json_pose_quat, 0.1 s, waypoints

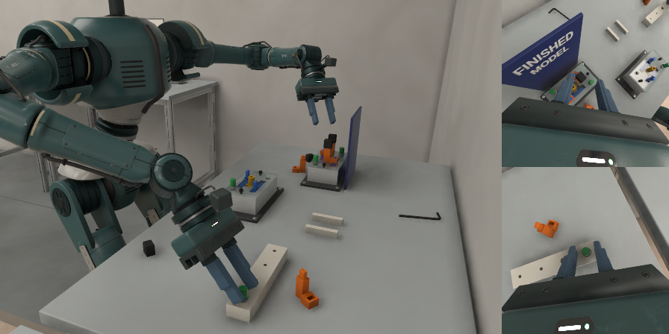R 605 -338 45, 65 -2 -76, -2 -100 0, 32. L 507 267 173, 45 -46 -76, -72 -70 -1, 40. Base. Camera 869 -778 438, -46 81 -35, 87 50 1
{"right": {"position": [0.605, -0.338, 0.045], "rotation": [0.006, 0.938, -0.009, 0.346], "gripper": 0.032}, "left": {"position": [0.507, 0.267, 0.173], "rotation": [0.131, 0.865, -0.367, 0.317], "gripper": 0.040}, "base": [0.000, 0.000, 0.000]}

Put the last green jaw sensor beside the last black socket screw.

{"right": {"rotation": [0.009, 0.938, -0.016, 0.347], "gripper": 0.000}, "left": {"rotation": [0.135, 0.863, -0.371, 0.314], "gripper": 0.041}}
